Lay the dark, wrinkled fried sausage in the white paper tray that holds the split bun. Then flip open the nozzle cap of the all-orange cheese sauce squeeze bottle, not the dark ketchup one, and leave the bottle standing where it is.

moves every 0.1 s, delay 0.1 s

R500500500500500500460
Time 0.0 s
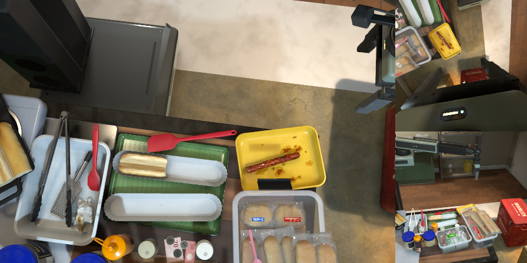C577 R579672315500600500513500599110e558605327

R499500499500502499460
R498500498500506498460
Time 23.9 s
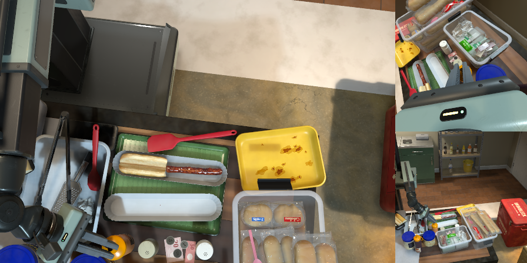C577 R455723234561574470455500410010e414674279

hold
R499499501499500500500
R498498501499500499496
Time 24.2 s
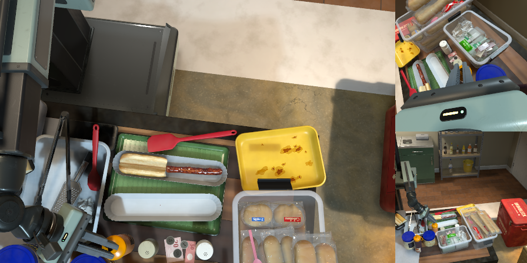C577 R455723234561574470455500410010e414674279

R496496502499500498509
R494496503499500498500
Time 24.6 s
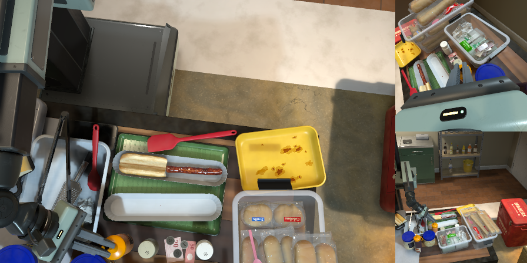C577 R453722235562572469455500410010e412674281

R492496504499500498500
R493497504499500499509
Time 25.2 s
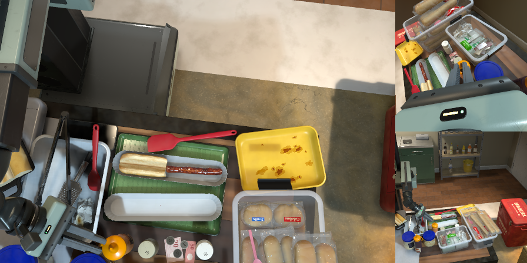C577 R449720237565569469456500410011e406674283

hold
hold
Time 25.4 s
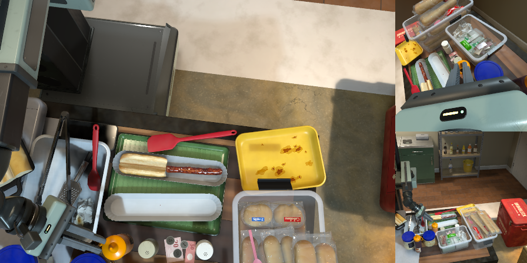C577 R449720237564570468456500410011e406674283

R500500500500500500517
hold
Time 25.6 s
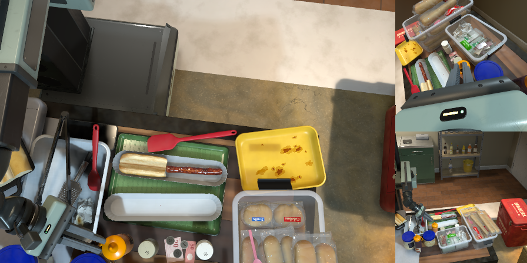C577 R449721237564570468456500410025e406674283

hold
hold
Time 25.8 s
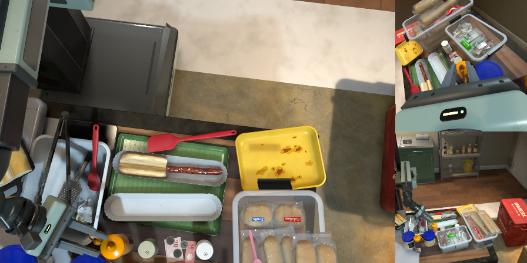C577 R448721237564570468456500410028e406674283

R503501498
R507502496500500501500
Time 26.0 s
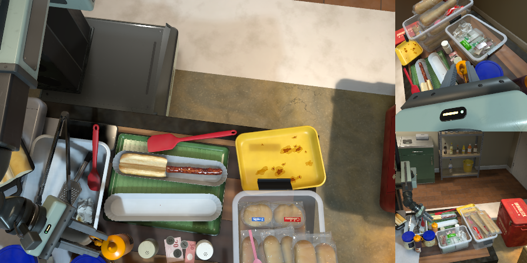C577 R449721237564570468456500410028e406674283

R510503495501500502500
R510504495501500502500
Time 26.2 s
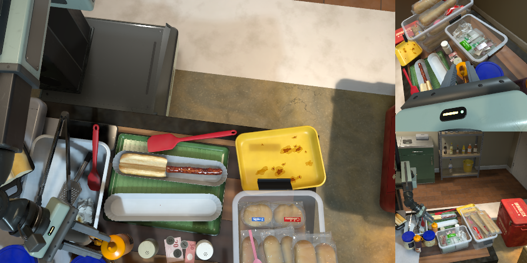C577 R450721236564570469456500410028e408674282

R507503497
R503501499
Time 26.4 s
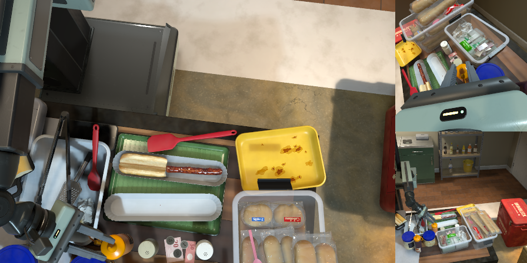C577 R453722235563572469456500410028e410674281

hold
hold
R500500500500500500472
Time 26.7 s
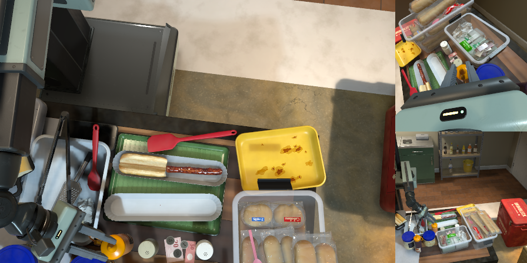C577 R453722235562572469456500410028e411674281

hold
hold
hold
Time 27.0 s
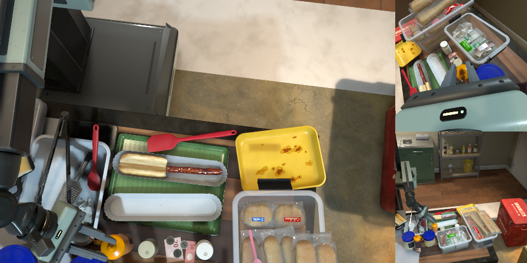C577 R453722235562572469456500410025e411674281

hold
hold
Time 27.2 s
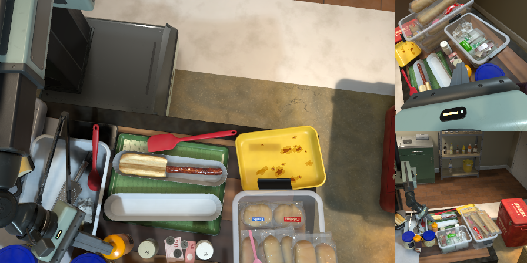C577 R453722235562572469456500410000e411674281

R499500500
R498499501500500499500
R496498502
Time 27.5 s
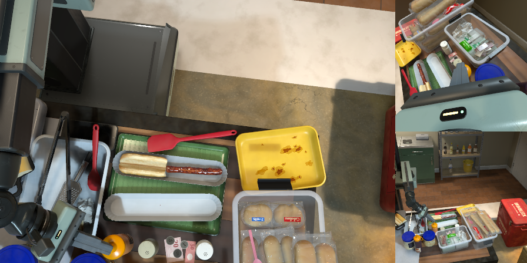C577 R453722235562572469456500410000e411674280

R494498503
R493499504499500499500
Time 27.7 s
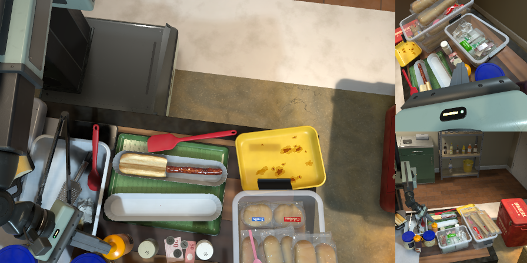C577 R452722236563571469456500410000e410674281

R492499504
R492500504
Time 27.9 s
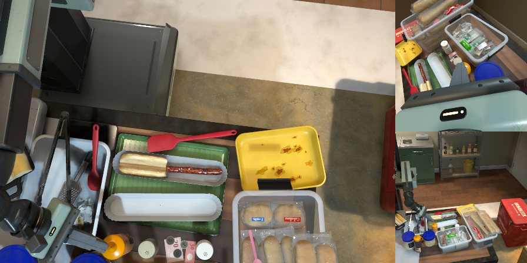C577 R450721237564570469456500410000e408674282

R491500504
R491501505501500501500
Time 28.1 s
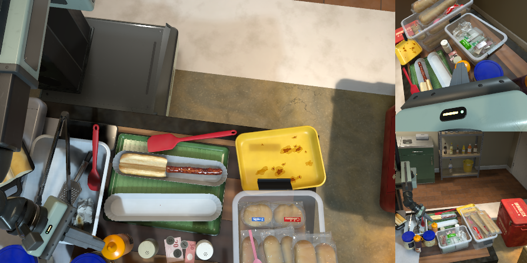C577 R448721237564570469456500410000e407674283

R490502505501500502500
R490504505502500503500
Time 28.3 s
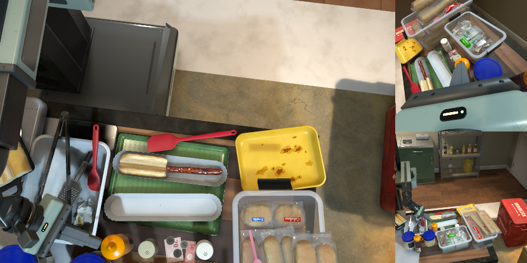C577 R446722239563571469456500410000e405674284

R490506505502500504500
R490508505502500505500
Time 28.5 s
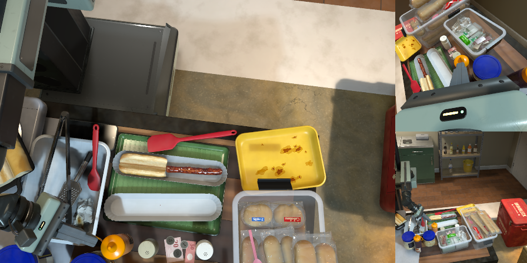C577 R444723240562573470456500410000e404674284

R490510505503500505500
R490510505503500506500
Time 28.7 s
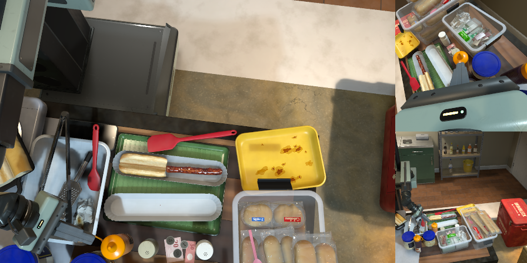C577 R441724241559576471456500410000e404674285

R492510504503500506500
R494509503503500506500
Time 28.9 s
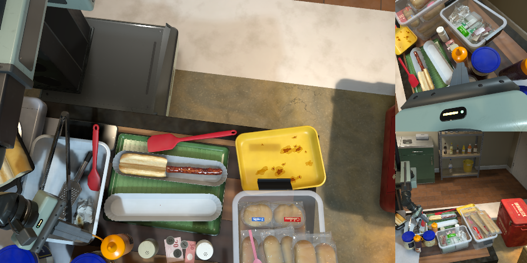C577 R439727242555579473456500410000e404674285

R495508502502500505500
R497506502502500504500
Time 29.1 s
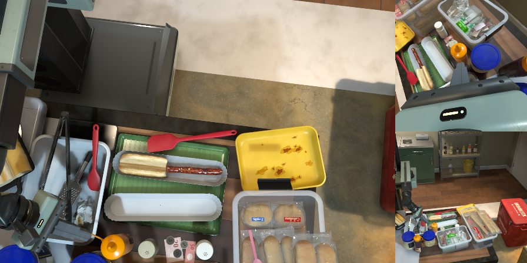C577 R438728242552581474456500410000e404674284

hold
hold
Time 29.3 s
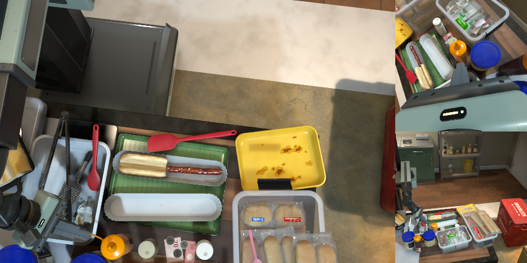C577 R438730243550583476456500410000e405674284

hold
R499496500498500497540
R497491501497500494540
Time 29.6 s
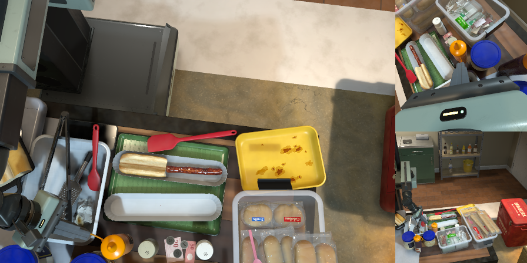C577 R438730243550583476456500410000e405674284

R492484504495500490540
R488478506493500487540
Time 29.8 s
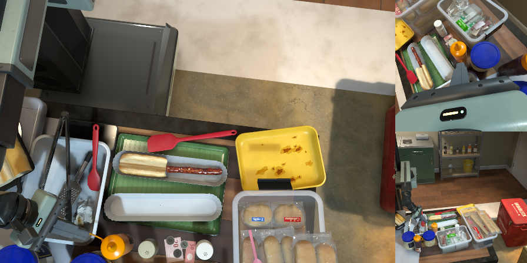C577 R437728243553580474456500410000e403674285

R483472509492500485519
R478469511492500484500
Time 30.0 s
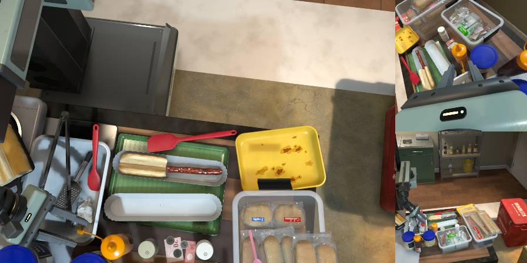C577 R434723244561574470456500410040e397674289

R475470512493500485500
R476473512494500487500
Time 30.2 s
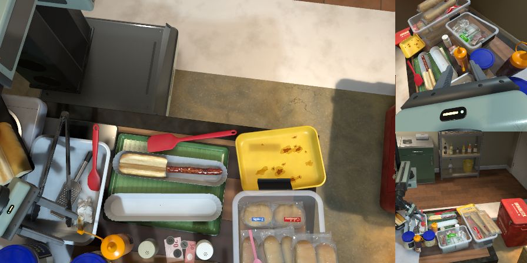C577 R430717247569564466456499410050e388674294

R482479509496500490500
R488486506497500494500
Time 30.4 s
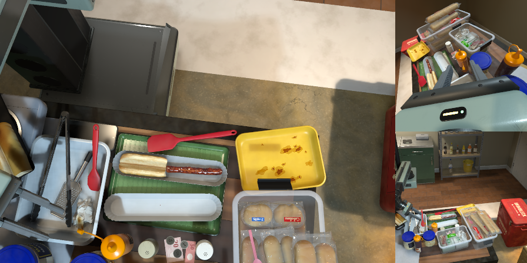C577 R424711249574556463455500410050e381674298

R494493503
R498498501500500499500
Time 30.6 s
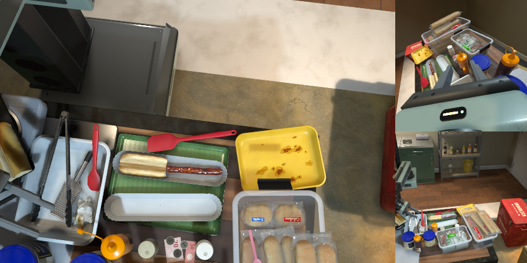C577 R422708251577551461455500411050e377674300

hold
hold
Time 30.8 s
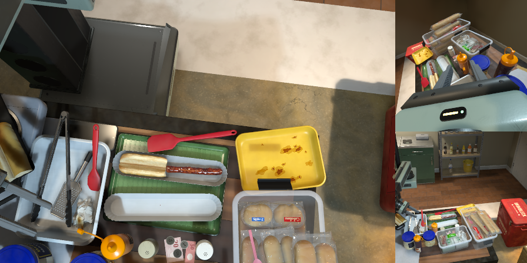C577 R421707251577550461455500411050e376674301

hold
hold
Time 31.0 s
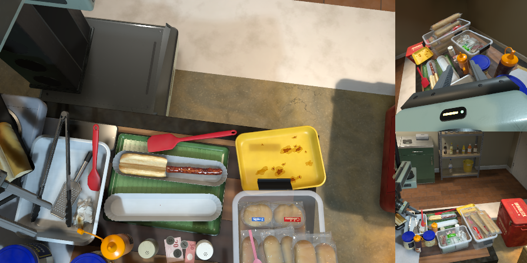C577 R421707251577550461455500411050e376674300

hold
hold
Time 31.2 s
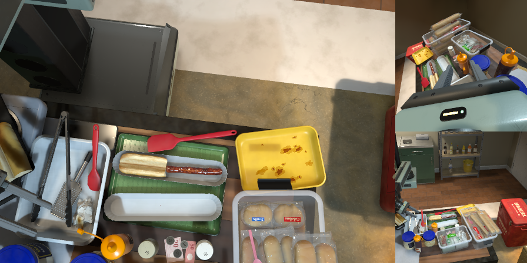C577 R421708251577550461455500411050e376674300

hold
hold
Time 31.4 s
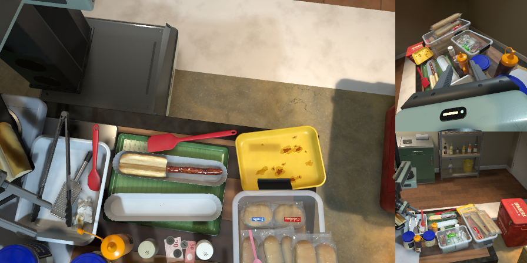C577 R421708251577550461455500411050e377674300

hold
hold
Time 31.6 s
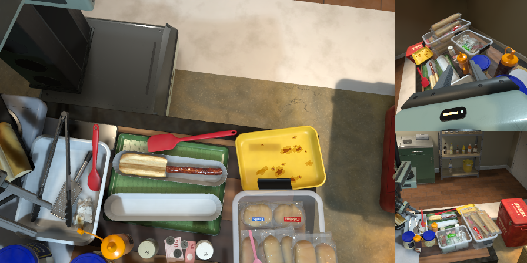C577 R421708251577550461455500411050e377674300

done
